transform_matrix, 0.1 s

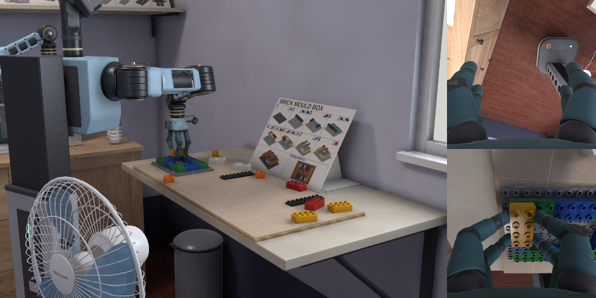R 506 -51 61, -1 -3 -100, -40 -92 3, 25, tips 19 -19 130, 19 21 131, -19 21 131, -19 -20 131. L 285 421 298, 0 0 -100, 0 -100 0, 112, tips 19 66 131, 19 -66 131, -19 -66 131, -19 66 131. Base. Camera -1062 -1314 510, 81 54 -22, 55 -83 -1
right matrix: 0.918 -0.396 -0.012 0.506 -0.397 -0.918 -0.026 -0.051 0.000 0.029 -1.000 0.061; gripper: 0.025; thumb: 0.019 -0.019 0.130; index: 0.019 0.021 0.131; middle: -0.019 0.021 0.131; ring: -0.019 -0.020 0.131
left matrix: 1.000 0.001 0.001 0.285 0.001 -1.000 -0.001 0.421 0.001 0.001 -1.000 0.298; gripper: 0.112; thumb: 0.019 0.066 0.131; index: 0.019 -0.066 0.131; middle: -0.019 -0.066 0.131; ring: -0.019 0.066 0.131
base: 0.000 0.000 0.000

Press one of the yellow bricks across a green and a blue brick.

right matrix: 0.918 -0.396 -0.013 0.506 -0.397 -0.918 -0.026 -0.052 -0.002 0.029 -1.000 0.046; gripper: 0.010; thumb: 0.019 0.004 0.119; index: 0.019 -0.016 0.109; middle: -0.019 -0.018 0.109; ring: -0.019 0.017 0.110
left matrix: 1.000 0.001 0.000 0.286 0.001 -1.000 -0.001 0.421 0.000 0.001 -1.000 0.298
